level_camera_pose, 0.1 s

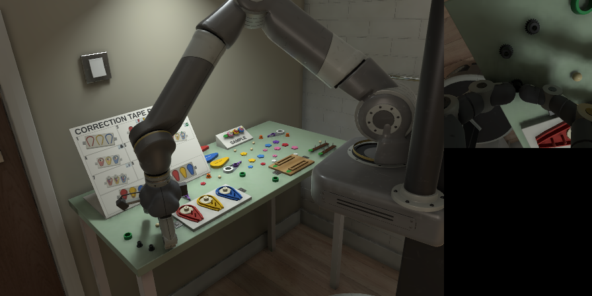R -181 557 742, -3 100 9, -33 -9 94, 3, tips 0 -15 158, 30 123 159, 0 11 160, -30 124 158. Base. Camera 569, -3 39 92, 100 7 0
R455639436497600509467491594003t500500500i500500500m500500500r500500500 B500500500

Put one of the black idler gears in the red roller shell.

R455639436497600509467491594000t500503498i500493506m500495498r500493506
